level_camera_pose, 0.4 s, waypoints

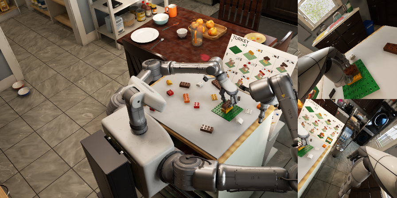R 401 976 926, 0 100 0, 80 0 60, 104, tips 9 -10 133, 25 112 135, 7 113 135, -11 113 131. L 303 1212 1250, -1 100 -2, -68 1 73, 26, tips 15 -29 134, 25 -71 135, 7 -71 135, -11 -46 60. Base. Camera 1291, -8 67 74, 99 11 0
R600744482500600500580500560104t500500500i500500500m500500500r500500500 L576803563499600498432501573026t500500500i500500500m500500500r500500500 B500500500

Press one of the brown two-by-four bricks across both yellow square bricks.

L579806561500600499434501575011t502471490i498515495m498515494r500501500
